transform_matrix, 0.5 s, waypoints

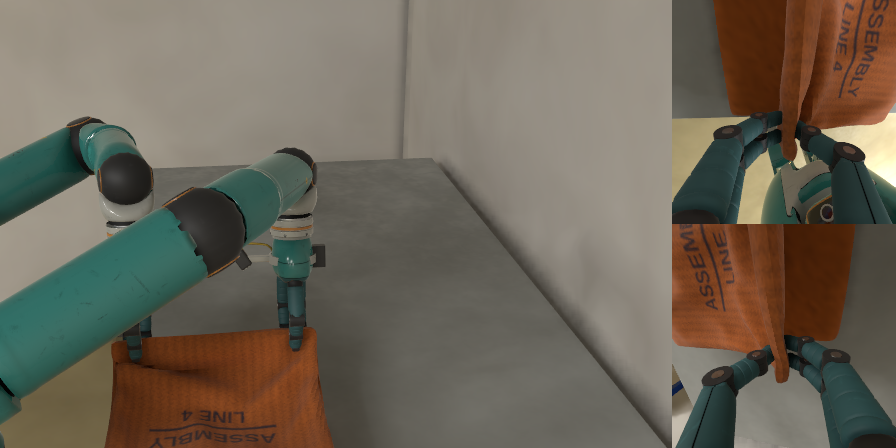R 558 6 151, -6 -19 -98, 26 94 -20, 3, tips 0 -15 145, 12 4 146, -12 6 147. L 345 66 152, -6 -19 -98, -25 -95 20, 5, tips 0 15 146, 12 -7 146, -12 -7 145. Base. Camera 174 -995 763, 38 85 -38, 91 -41 1
right matrix: -0.963 0.264 -0.060 0.558 0.271 0.944 -0.188 0.006 0.007 -0.197 -0.980 0.151; gripper: 0.003; thumb: 0.000 -0.015 0.145; index: 0.012 0.004 0.146; middle: -0.012 0.006 0.147
left matrix: 0.965 -0.255 -0.057 0.345 -0.261 -0.946 -0.191 0.066 -0.005 0.199 -0.980 0.152; gripper: 0.005; thumb: 0.000 0.015 0.146; index: 0.012 -0.007 0.146; middle: -0.012 -0.007 0.145
base: 0.000 0.000 0.000

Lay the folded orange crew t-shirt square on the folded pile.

right matrix: -0.964 0.258 -0.069 0.563 0.267 0.939 -0.217 0.027 0.008 -0.228 -0.974 0.127; gripper: 0.000; thumb: 0.000 0.014 0.128; index: 0.012 -0.020 0.132; middle: -0.012 -0.018 0.133
left matrix: 0.965 -0.253 -0.065 0.351 -0.261 -0.939 -0.224 0.087 -0.004 0.234 -0.972 0.128; gripper: 0.000; thumb: 0.000 -0.016 0.128; index: 0.012 0.017 0.133; middle: -0.012 0.015 0.134
